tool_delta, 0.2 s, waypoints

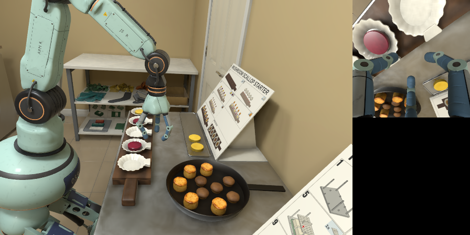R -48 396 716, 0 100 0, 89 0 45, 56, tips 0 -36 147, 31 18 147, -32 18 147. Base. Camera 466, 3 42 91, 100 -7 0

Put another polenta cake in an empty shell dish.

R502554504499500486499t500500500i500500500m500500500 B500500500
